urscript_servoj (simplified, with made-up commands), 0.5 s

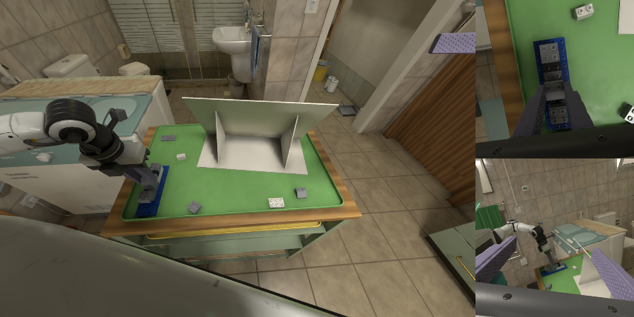R joints 56 51 -11 88 -40 88 -24, 435 -207 448, -3 100 -7, 94 1 -34, 128. L joints 111 92 -118 136 -105 81 64, 332 371 71, 17 6 -98, 32 -95 0, 31. Torso joints 392. Base. Head 15 50. Camera 144 20 497, 62 17 -77, 26 -97 0
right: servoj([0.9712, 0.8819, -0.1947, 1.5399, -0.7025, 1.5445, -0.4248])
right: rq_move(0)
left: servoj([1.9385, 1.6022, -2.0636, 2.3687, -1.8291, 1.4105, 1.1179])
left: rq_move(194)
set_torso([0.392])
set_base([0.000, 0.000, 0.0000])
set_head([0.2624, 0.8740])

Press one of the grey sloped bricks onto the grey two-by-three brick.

right: servoj([0.9775, 0.8777, -0.2003, 1.5351, -0.7064, 1.5449, -0.4238])
left: servoj([1.9106, 1.5929, -2.0845, 2.3563, -1.8579, 1.3737, 1.1233])
left: rq_move(255)
set_base([0.000, 0.000, 0.0001])
